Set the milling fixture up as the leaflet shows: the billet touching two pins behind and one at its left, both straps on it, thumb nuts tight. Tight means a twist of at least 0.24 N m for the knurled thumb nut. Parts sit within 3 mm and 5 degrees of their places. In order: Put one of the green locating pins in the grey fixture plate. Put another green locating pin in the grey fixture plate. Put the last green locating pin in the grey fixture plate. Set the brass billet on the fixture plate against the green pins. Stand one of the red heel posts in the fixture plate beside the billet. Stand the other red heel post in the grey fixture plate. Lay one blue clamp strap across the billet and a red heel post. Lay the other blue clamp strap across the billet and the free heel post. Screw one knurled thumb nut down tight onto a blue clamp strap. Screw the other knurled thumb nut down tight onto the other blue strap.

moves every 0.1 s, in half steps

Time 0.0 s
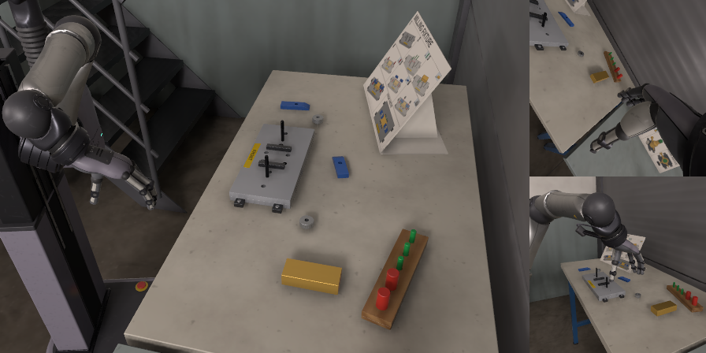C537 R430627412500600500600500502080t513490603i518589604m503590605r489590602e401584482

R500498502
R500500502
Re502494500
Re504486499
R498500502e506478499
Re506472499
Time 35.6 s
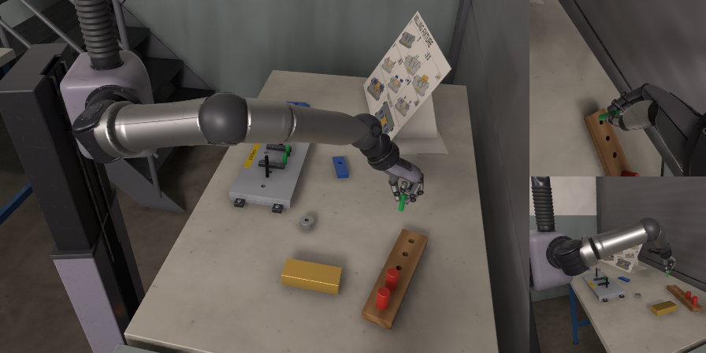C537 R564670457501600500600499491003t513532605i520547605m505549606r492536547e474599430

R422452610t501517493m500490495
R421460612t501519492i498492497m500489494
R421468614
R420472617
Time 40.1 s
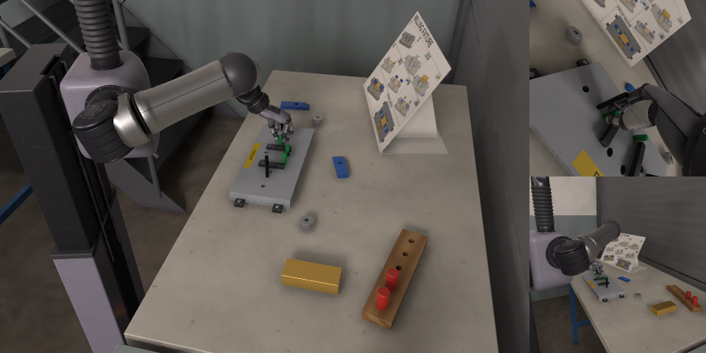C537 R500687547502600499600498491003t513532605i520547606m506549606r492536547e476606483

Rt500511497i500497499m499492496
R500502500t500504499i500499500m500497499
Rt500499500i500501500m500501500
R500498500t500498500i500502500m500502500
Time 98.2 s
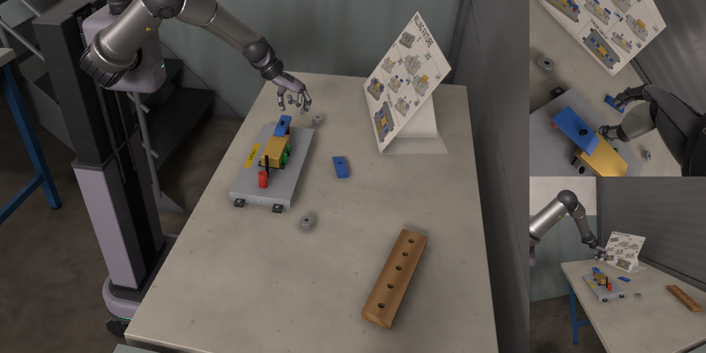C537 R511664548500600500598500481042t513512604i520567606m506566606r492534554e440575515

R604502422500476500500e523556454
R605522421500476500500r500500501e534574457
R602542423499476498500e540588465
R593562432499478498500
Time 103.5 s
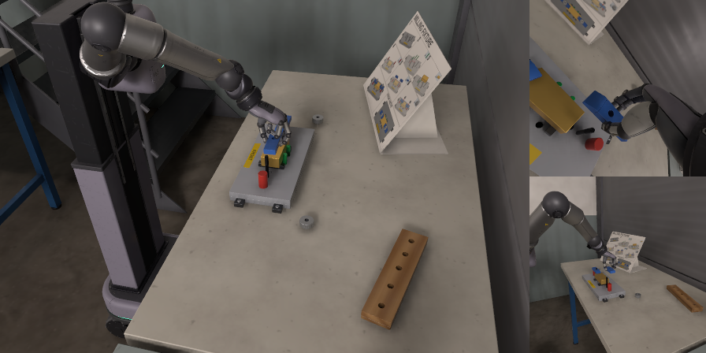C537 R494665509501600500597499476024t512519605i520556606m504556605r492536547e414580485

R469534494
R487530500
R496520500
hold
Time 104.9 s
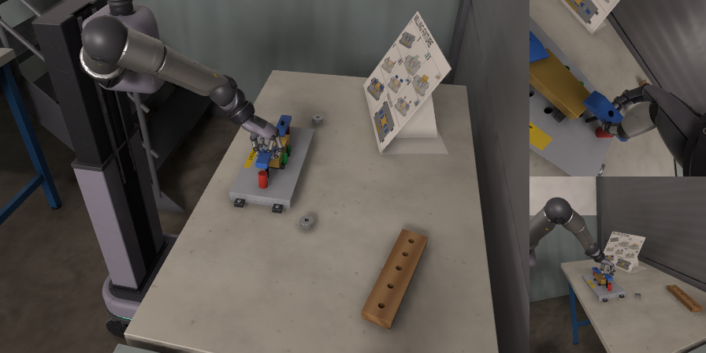C537 R490674508500600500597500474024t512519605i520556606m504556605r492536547e415585482

R497512504
R497512504
R499510503
R499510503
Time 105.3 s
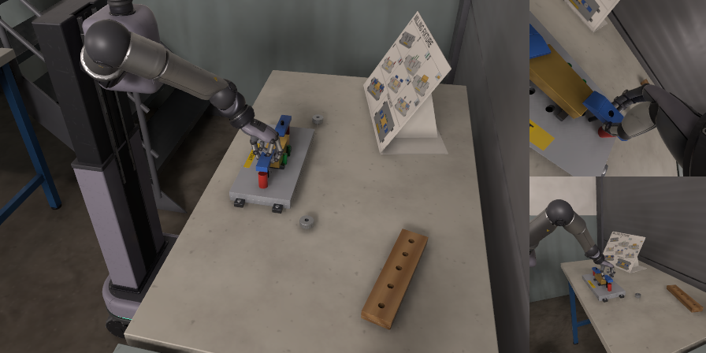C537 R490676508500600500597500474024t511519604i520556606m504557606r492536547e416587482

R499510503
R499512503
R499512503
R499510503
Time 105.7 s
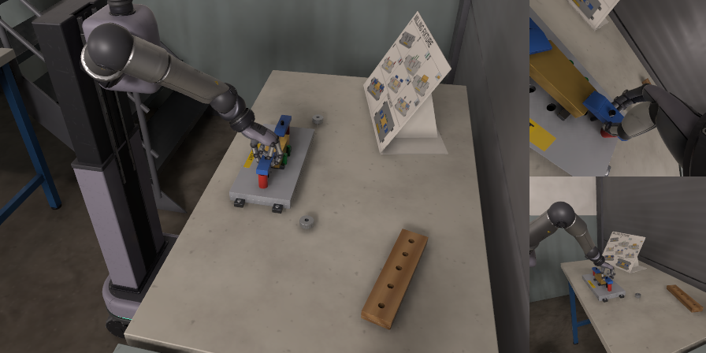C537 R490678508500600500597500474024t511519604i520556606m504557606r492536547e417589481

hold
R499500503
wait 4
R499500503
hold
hold
Rt503520494i499489497m500490496
R499504503t501508499i500495499m500496499
R499502503t500499500i500501500m500501500
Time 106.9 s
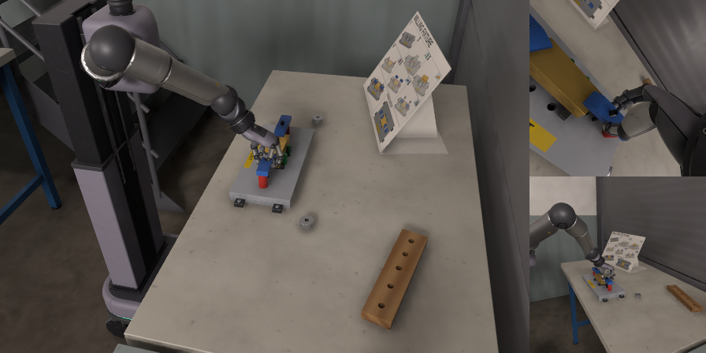C537 R490680508500600500597500474025t511519604i520556606m505557606r492536547e418589481

R499498503t500498500i500502500m500502500
R499482503t500497500i500503500m500503500
R499462503t500500499i500501500m500501500
R500440500498498501500t500497500i500504500m500503500
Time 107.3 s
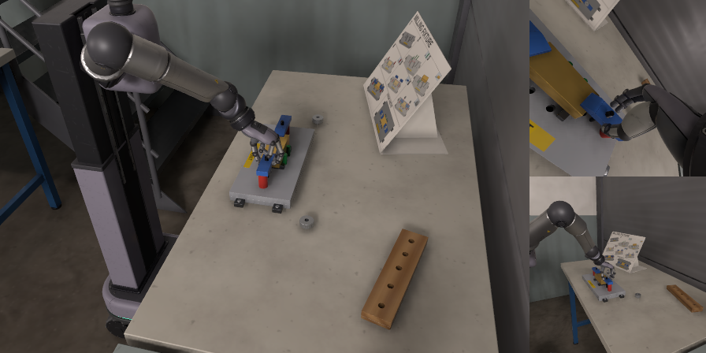C537 R490676508500600500597500474030t511517604i520559606m505559606r492536547e417588482

R503430496498496501500t501491500i500511500m500510500r500499504
R513434477498490501500t501492500r500498505
R526448455500482500500t501495500i500507499r500498507
R541464428500472500500m501502499e487494500
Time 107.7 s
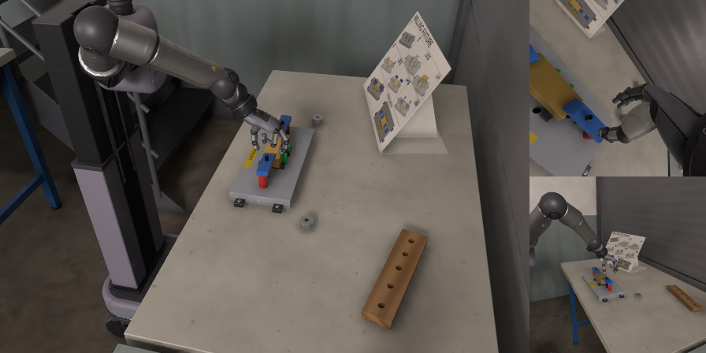C537 R492667505499600500598500479047t512509604i520569606m505569606r492534552e412581484

R555478407500466500500r500500504e497524481
R565496396499460498500
R567514392499458498500
R563538392499458498500
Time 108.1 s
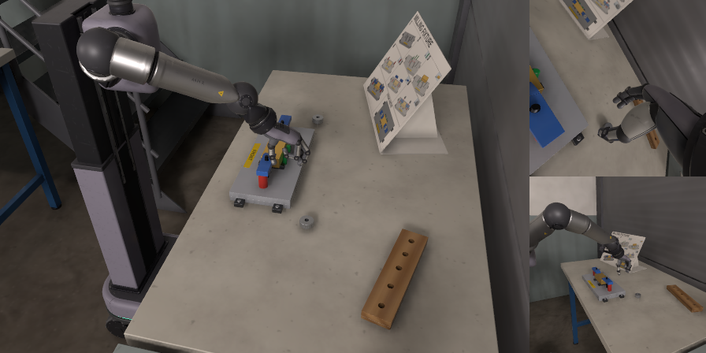C537 R504666486499600500600501504048t512509604i520570605m506569605r492534555e413589479

R556556396499460498500
R544574413499466498500
R534584432499472498500
R522582457499482498500
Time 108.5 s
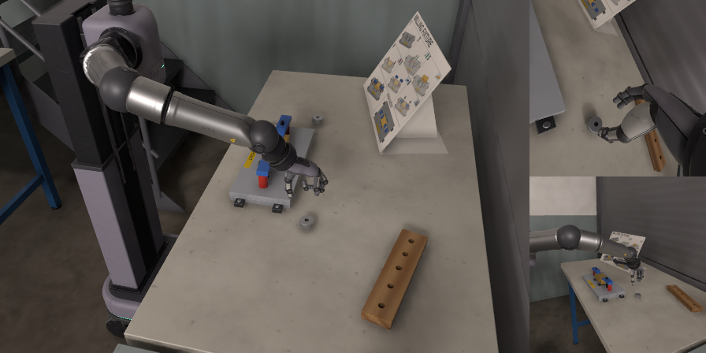C537 R512679471499600500597501523048t512509604i520570605m506569605r492534555e420608475

R514570475499490498500
R506554490499494498500
R503538496
R500522500
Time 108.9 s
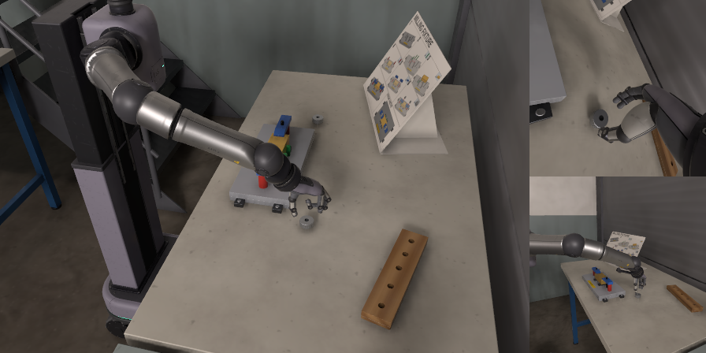C537 R513688469500600500596500526048t512509604i520570605m506569605r492534555e425616476

R499510503
hold
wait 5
R499496503
hold
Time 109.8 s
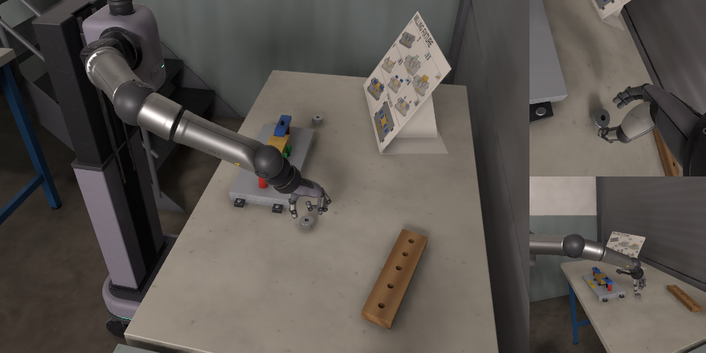C537 R513689469500600500596500526048t512509604i520570605m506569605r492534555e425617476

hold
hold
R496508502
R496516500500502500500
R496524500
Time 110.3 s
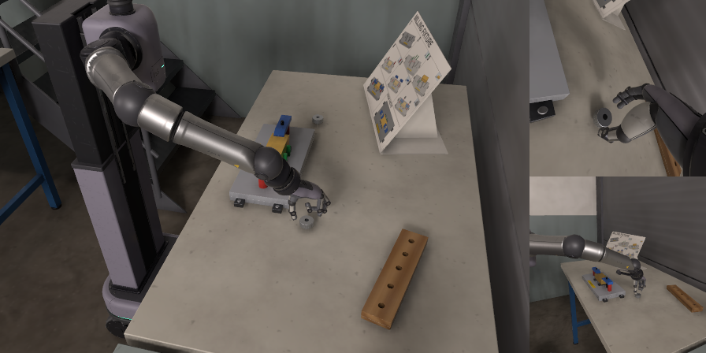C537 R513691469500600500597500526048t512509604i520570605m506569605r492534555e425617476

R496526502
R497526504
R497524504500498500500t500505500i500496500m500496500
R499514503t500506500i500495500m500495500
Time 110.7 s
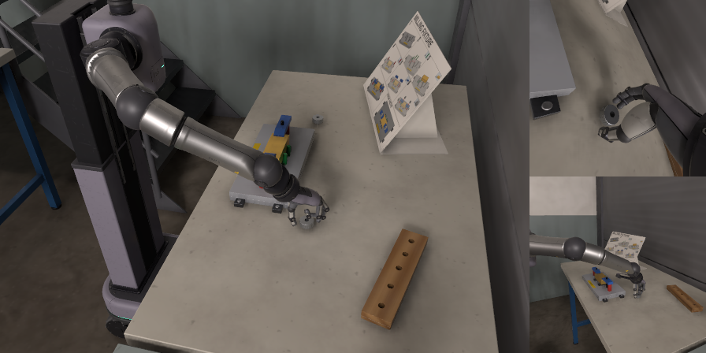C537 R513695469500600500597500526044t512511604i520568605m506567605r492534555e426619476

R501506502500500500500i500495500
Rt500504500i500495500m500495500
R499498503t500504500i500495500m500495500
Rm500495500
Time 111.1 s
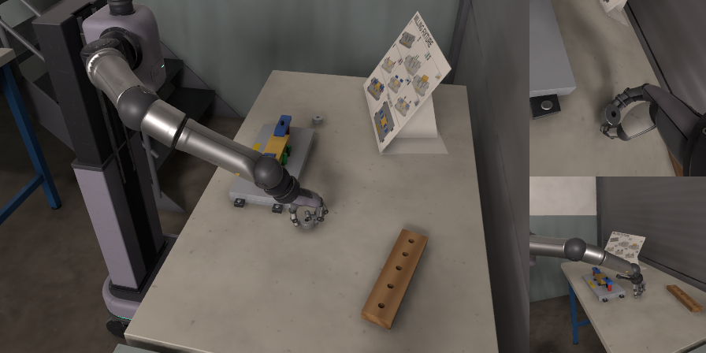C537 R513696469500600500597500526032t512516604i520562605m506561605r492534555e426620477

Rt500504500i500496500m500495500
Rt500504500i500496500m500501500
Rt500499500i500496500m500501500
R499486503t500502499i499500500m500498499
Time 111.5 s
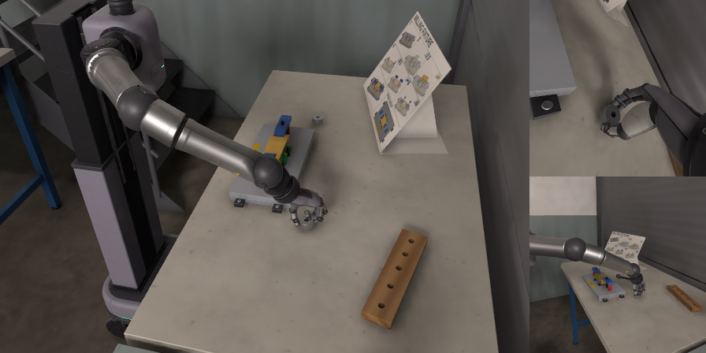C537 R513696469500600500597500526031t512517605i520559605m506561605r492534555e426620476

R499468503t501508499i499498500m500494499r500500498
R498440510499498498500t501512498i500497499
R495412525499492498500t501509499i500497499r500500497
R493394551500484500500t500509498i500496499e470452491
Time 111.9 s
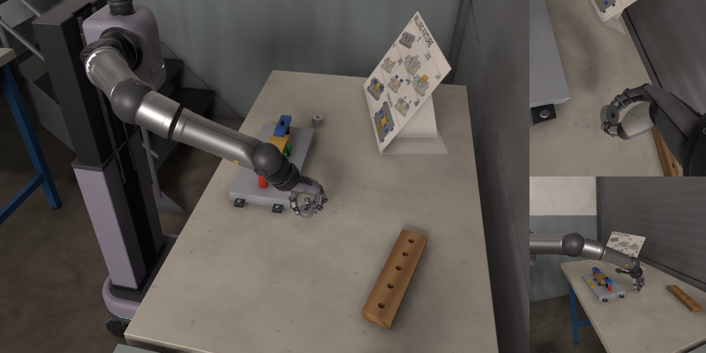C537 R513686471501600500596500528028t513519604i520560605m506559605r492534553e424615476

R488392576500474500500t500510498i499495499m499494498r500500498e471452493
R486404598500466500500t501511498i499494499m499493498r500500498
R485418612500460500500t501513497r500500498
R484432624500456500500r500500498
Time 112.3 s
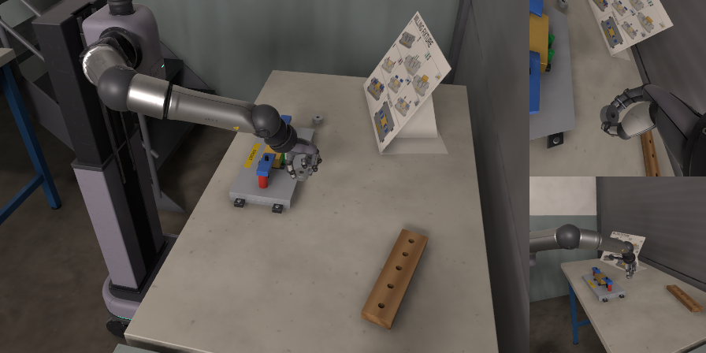C537 R510670487501600500589500546027t513519604i519559605m505558605r492534551e419607475

R483444631500452500500t501514497i500493499m500492498r500500498
R482454636500450500500r500500498
R482464636501450502500
R481474639501452502500
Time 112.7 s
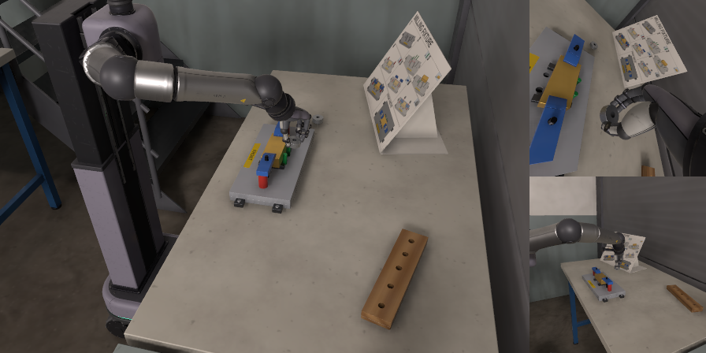C537 R507663510501600500571500570027t513519604i520559605m505558606r492534549e421602477

R483484638500452500500t500514497i499493498m500492497r500501499e535494520
R483492638500452500500
R482500636500450500500
R483506634500452500500
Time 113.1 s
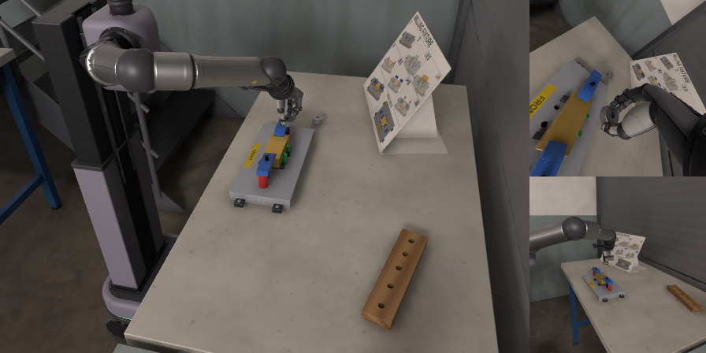C537 R504662533501600499548500587027t512518604i520558605m505558605r492535548e428601481

R483516627500454500500r500501499
R485522608503462501500
R489528581503472501500
R491530552502482499500
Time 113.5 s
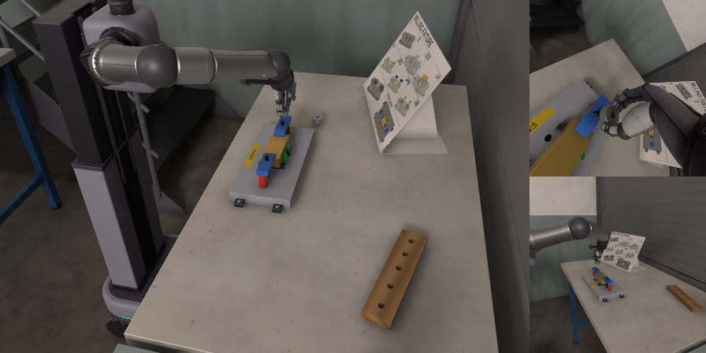C537 R502666550500600500529500596027t512518604i520558605m505558605r492536547e437602488

R495530525
R497524511
R497514504
hold
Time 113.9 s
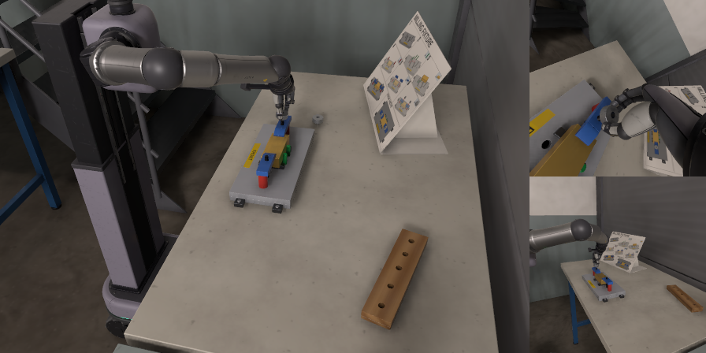C537 R502670552501600500526499597027t512518604i520558605m505558605r492536547e439604489

hold
hold
R499498503499500498500
R499502503496500488500
R497504504493500479500
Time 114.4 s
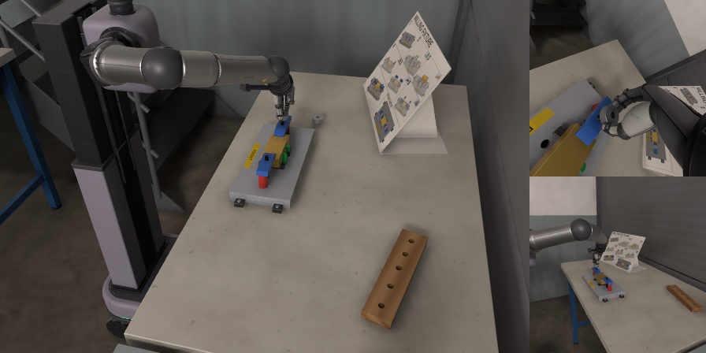C537 R502670552503600500526499597027t512518604i520558605m505558605r492536547e439604489

R497508504494500480500
R496508502
R499510503
R499512503
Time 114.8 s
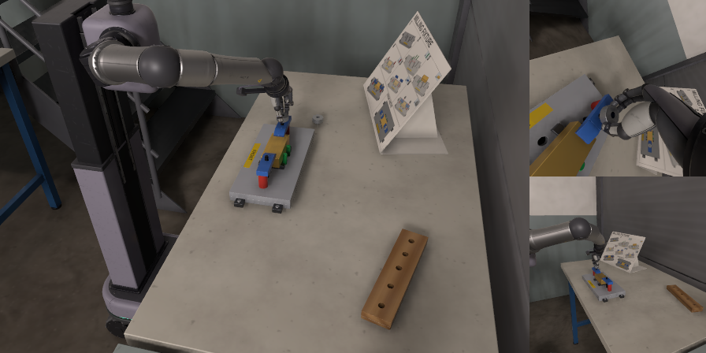C537 R502672552511599498526499597027t512518604i520558605m505558605r492536547e438603488

R499510503
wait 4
R501500502
R501502502
hold
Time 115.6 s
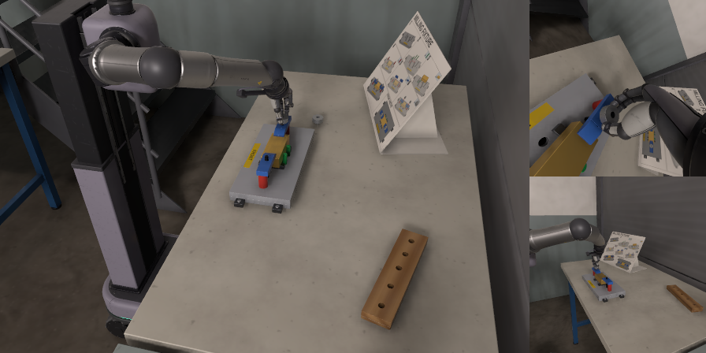C537 R502673552511599498526499597027t512518605i520558605m505557605r492536547e438603488

hold
R500504500t501509499i499497500m500496499
Rt500501500i500499500m500499500
Rt500499500i500501500m500501500
R499502498t500497500i500502500m500503500
R497502486502500512500t500496500i500504500m500504500
R497500472503500523500t500493500i500507500m500508500r500499502e497524490
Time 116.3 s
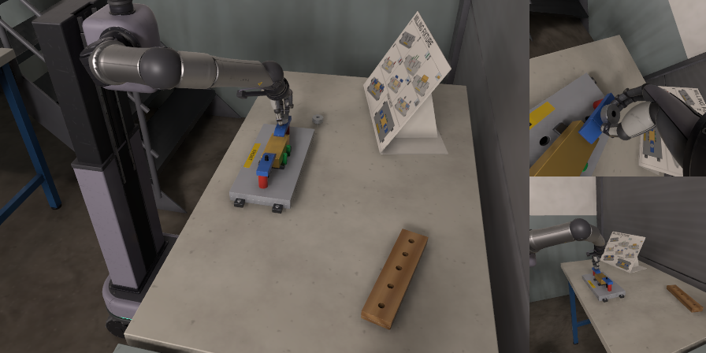C537 R502674551510600498526500597033t512515605i520562605m505561605r492536547e438604488

R510500468504500520500t500493500i500509500m500510500r500499504
R523500467i499507499m500507499r500498505
R528500467m500503499r500499505
R522500468t501500500i498497500m500501500r500499505
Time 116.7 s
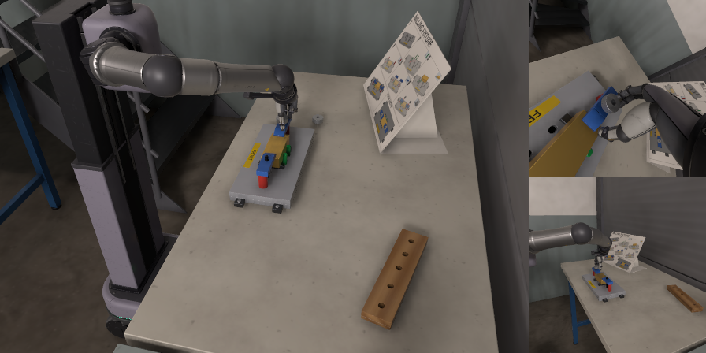C537 R504674546500600500526500597053t512509605i521578604m505572605r492534552e439608488

R508500468i499493501m500498501
R493500470i499491501
R478500475i500489501m500497500
R465500485i501488501
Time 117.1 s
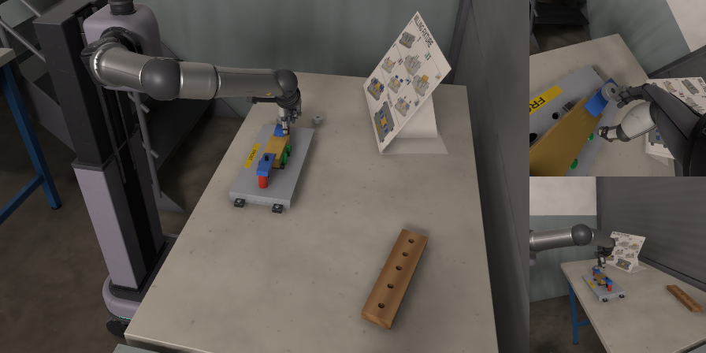C537 R505674541501600500527500596050t513509605i517575605m505570606r492534555e438609486

R449500498i501489500
R437500513i502493500
R443500526i502500500
R453502536i503503500m501503500
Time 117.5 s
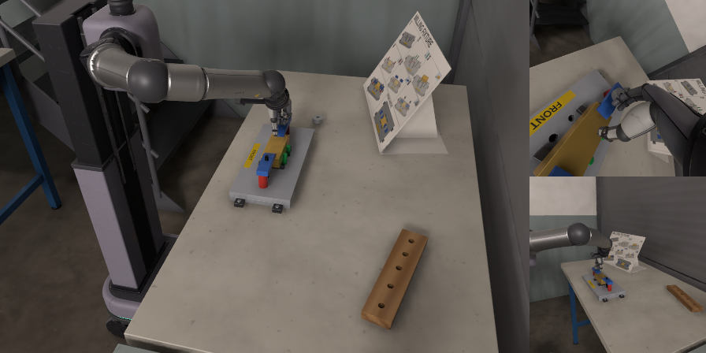C537 R498673540502600500528499596041t513509605i518564605m503563604r492534555e432607482

R470506541i502504500m502508502
R489506542i501504500m502512503
R507508539i500503500m503515503
R524508533t499500500m502518503
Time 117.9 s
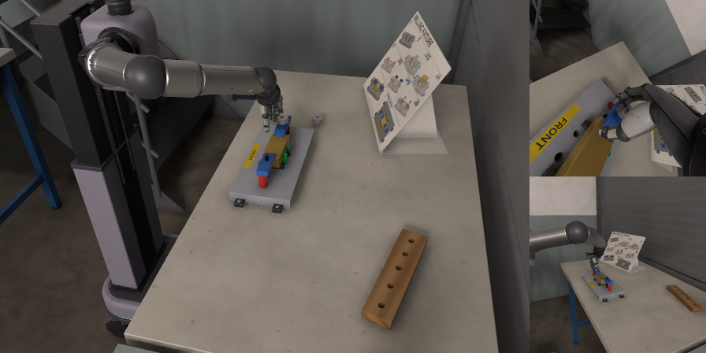C537 R493673545501600500526500596041t513510605i520568605m506560603r492534555e433605483

R540506520m501516502
R551502507m499512501
R554500492m497504500
R548498484m498499500
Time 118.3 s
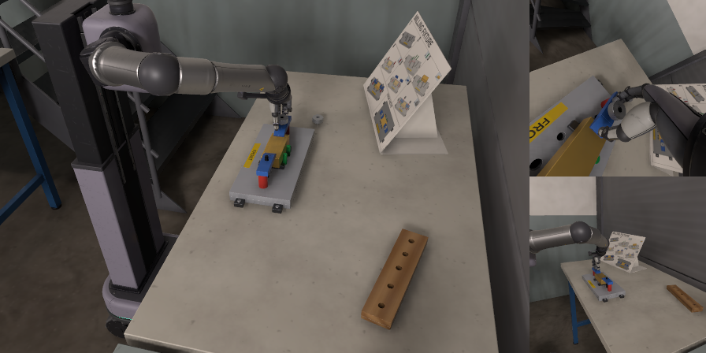C537 R500674548500600500525500597053t512510605i522572605m507579606r492534555e438606487

R539498475i498497500m498493500
R526500468i497492500m499491499
R509500466i497490500
R492500468i498489500
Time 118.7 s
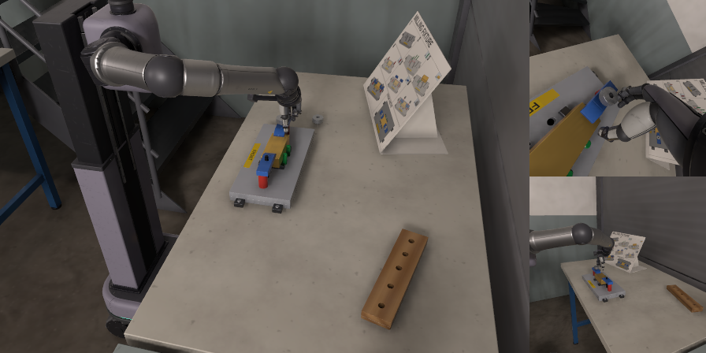C537 R506674545500600500526500597051t512510605i520576605m505572605r492534555e440608488

R476500476i500489500e474506477
R463500486i500490500
R450498499
R443500512i501498500
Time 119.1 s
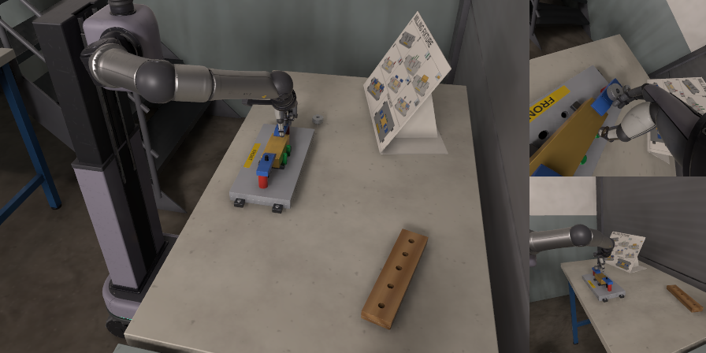C537 R502674540501600500527500596043t512510605i517562605m505570605r492534555e435608484

R447500524i502502501
R453504534i502504501
R465506541i502505500m504507502
R485506544i501505500m503512504
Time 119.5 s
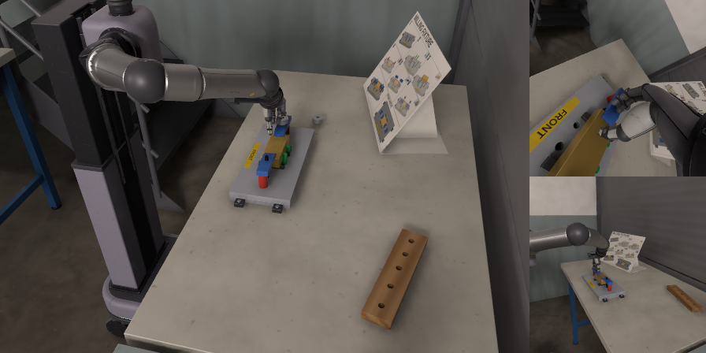C537 R494673543501600500527499596040t512510605i520566606m504559602r492534555e432606482

R505508540m503515504
R523508531m502517504
R539506518m501514502
R550500505m499509500
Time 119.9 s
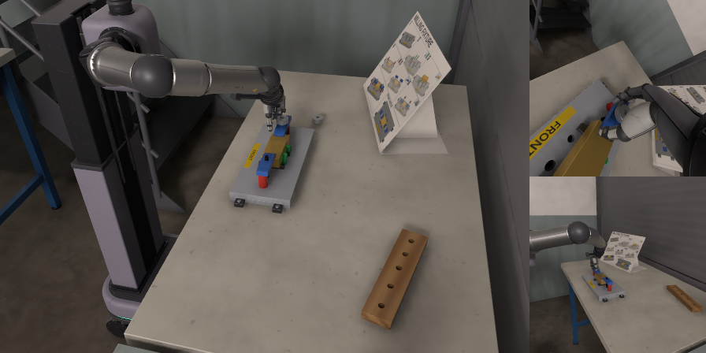C537 R495675548500600500526500597048t512510605i520569606m509572606r492534555e436606485

R553500492m497503500
R548500484m498498499
R539498475m498494499
R526500468i497492500m499493499
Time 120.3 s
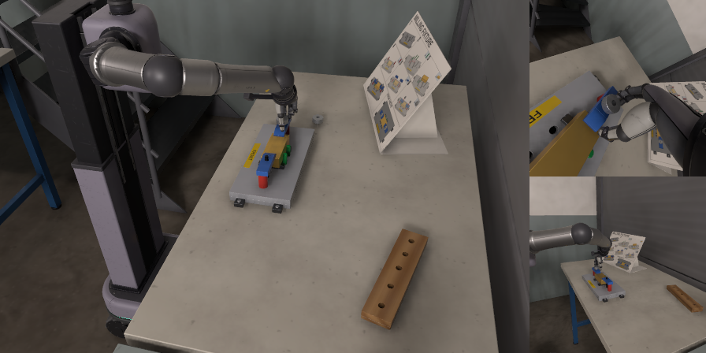C537 R504675547500600500526500597054t512510605i522577605m506576606r492534555e440608488

R507500467i497490500m499494500
R492500468i498488500m500496500
R476498476i500488500
R463498486
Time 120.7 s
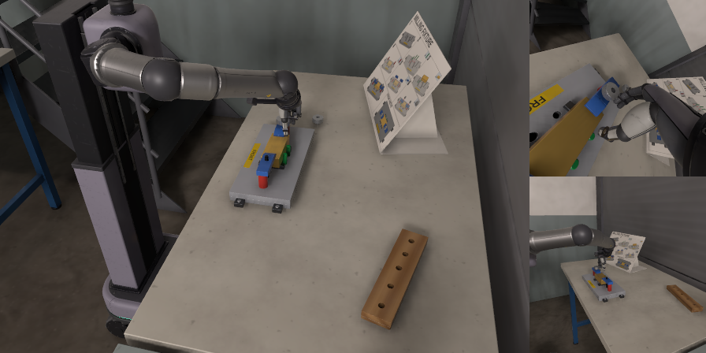C537 R505675541501600500527500596047t512510605i517569605m506570606r492534555e438609486

R450500499i501494499
R441500513e467494477
R445502525i502503500e475494484
R451504535i502505501e486496491
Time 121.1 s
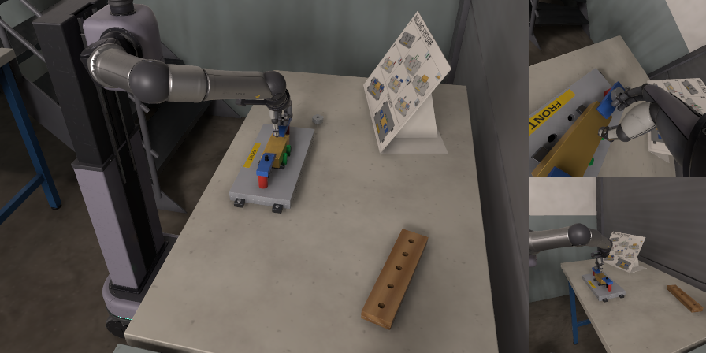C537 R498674540502600500528499596040t512510605i519563604m503563604r492534555e432607482

R465506541i501506501m503507501
R485506544m502513502
R507508539i500503500m502516503
R524506533m502518503
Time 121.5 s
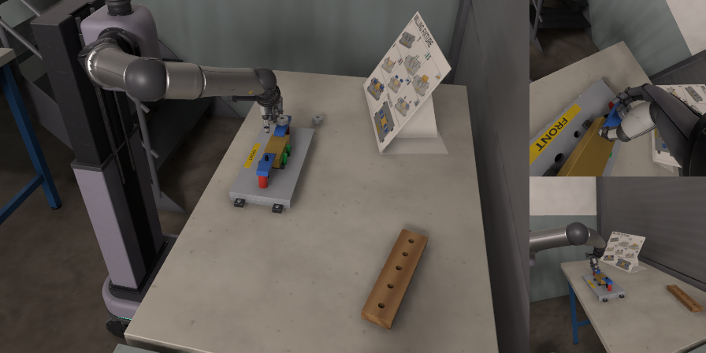C537 R493674546501600500526500596043t512510605i520569605m506563604r492534555e433606483

R540506520m501515502
R547502507m500510501
R537502501m497503500
Rm498499500
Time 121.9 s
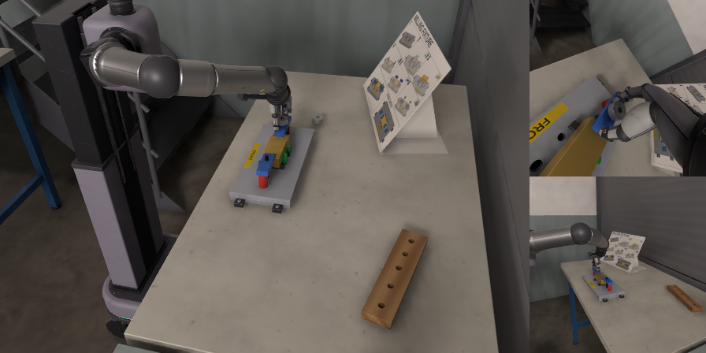C537 R500675549500600500526500597052t512510605i521571605m507578606r492534555e438607487

Ri499498500m498493500
Rm499492499
Ri498496500
Rm500494499
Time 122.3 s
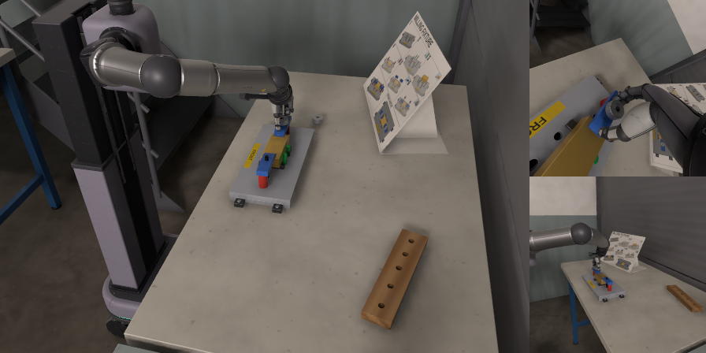C537 R500675549500600500526500597050t512510605i521572605m505574606r492534555e439608487

Ri498495500m500494499
R501498497m500493500
Ri498495500m500493499
R508498494i498494500m500492499
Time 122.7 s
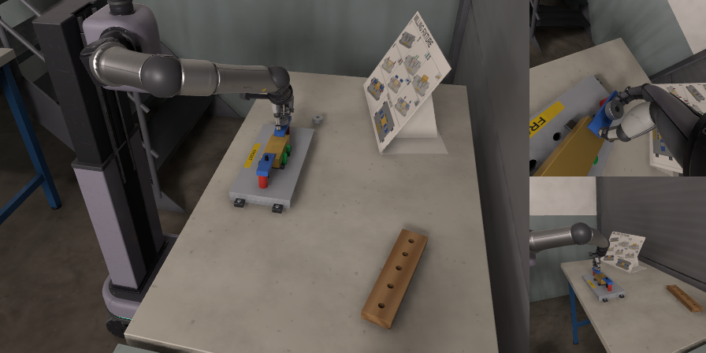C537 R501675549500600500526500597049t512510605i520571605m505572606r492534555e439608487

R521500484
R530500475m500492499
R526500468i498492500
R515500465i499489500m500499500
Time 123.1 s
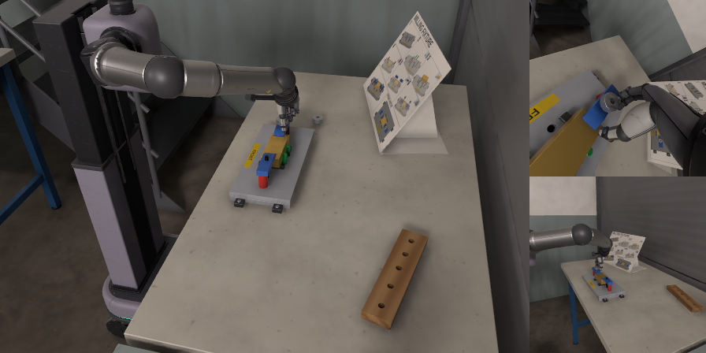C537 R505675546500600500526500597047t512510605i519574605m505565605r492534555e440609488

R500500466m500503501
R485500472i500489499m500504501
R472500481i501492499
R460498492m500502500
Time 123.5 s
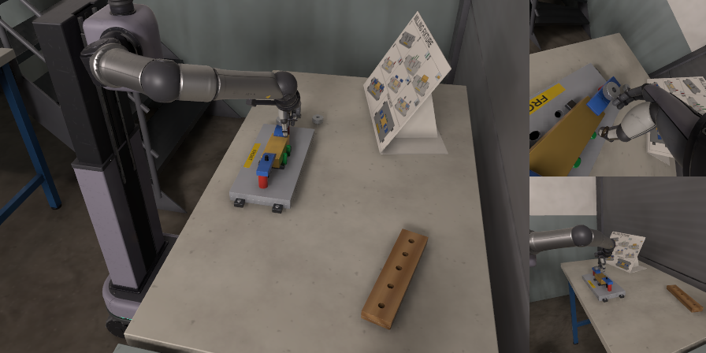C537 R504675541501600500527500596044t512510605i518564605m505568606r492534555e438609486

R447500503i501499500
R443500517i502503500
R446502526i502505501
R449504532i502506500m504503500e486496491
